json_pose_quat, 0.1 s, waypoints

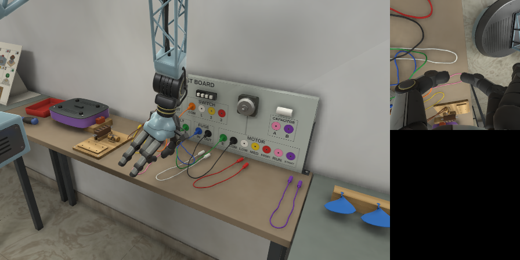R 544 -212 84, 0 18 -98, -91 40 7, 22, tips 0 -24 158, 30 125 157, 0 22 160, -30 125 157. Camera -171 -590 601, 84 29 -45, 34 -94 2
{"arm": {"position": [0.544, -0.212, 0.084], "rotation": [0.049, -0.544, 0.834, 0.076], "gripper": 0.022, "thumb": [0.000, -0.024, 0.158], "index": [0.030, 0.125, 0.157], "middle": [0.000, 0.022, 0.160], "ring": [-0.030, 0.125, 0.157]}}

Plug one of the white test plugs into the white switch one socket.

{"arm": {"position": [0.532, -0.214, 0.068], "rotation": [0.029, -0.588, 0.805, 0.075], "index": [0.030, 0.125, 0.156], "ring": [-0.030, 0.124, 0.157]}}
